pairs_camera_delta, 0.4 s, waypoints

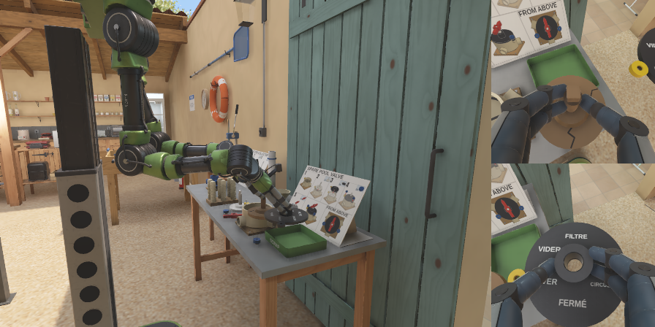R 129 142 908, 67 72 17, 7 16 -98, 36, tips 0 -26 145, 12 27 146, -12 27 146. L 66 126 1097, 68 73 4, -12 17 -98, 12, tips 0 15 145, 12 -14 146, -12 -14 146. Base. Camera 1329, -1 -99 -17

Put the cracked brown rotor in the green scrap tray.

R: position x=+0 y=+0 z=+0 grip=-15 thumb thumb_x=+0 thumb_y=+16 thumb_z=-5 index index_x=+0 index_y=-14 index_z=-4 middle middle_x=+0 middle_y=-14 middle_z=-4 | L: position x=+2 y=+6 z=-35 rotation rx=-0.3 ry=+3.7 rz=+1.5 grip=-12 thumb thumb_x=+0 thumb_y=-15 thumb_z=-6 index index_x=+0 index_y=+12 index_z=-5 middle middle_x=+0 middle_y=+11 middle_z=-5 | base forward=+0 left=+0 turn_left=+0.0
